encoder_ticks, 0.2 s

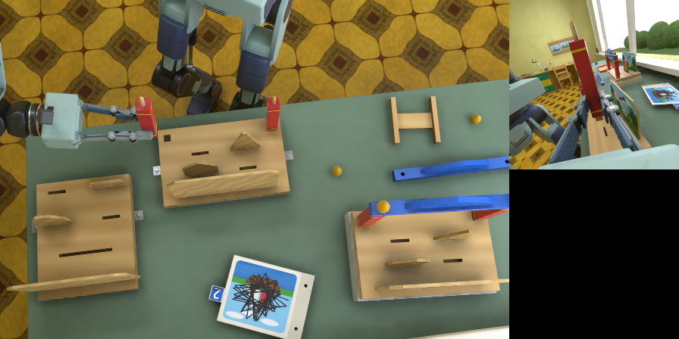R joints 46 68 37 87 21 90 42, 421 50 240, -42 89 -18, 90 43 1, 25. Torso joints 387. Camera 634 395 1194, -23 -10 -97, -42 91 0
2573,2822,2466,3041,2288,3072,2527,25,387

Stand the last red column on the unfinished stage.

2556,2918,2433,2984,2239,3131,2482,0,387
